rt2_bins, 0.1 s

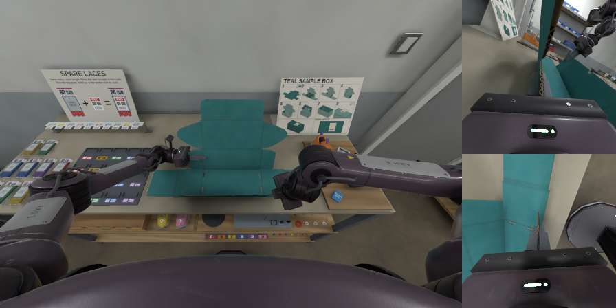R 375 -183 936, 34 0 -94, -91 -27 -32, 2. L 555 125 924, -2 -100 -5, -94 0 34, 2. Base. Head 0 52. Camera 130 0 1495, 61 0 -79, 0 -100 0

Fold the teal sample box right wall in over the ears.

0 133 131 130 118 132 160 255 128 128 128 128 128 128 255 128 128 128 128 128
